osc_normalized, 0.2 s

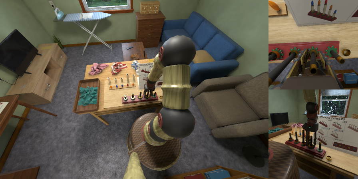R 366 -167 78, 0 0 -100, -34 -94 0, 45. Camera 36 159 926, 46 -23 -85, -45 -89 0

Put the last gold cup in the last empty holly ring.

[-0.047, -0.005, 0.105, 0.001, 0.003, 0.136, 0.21]
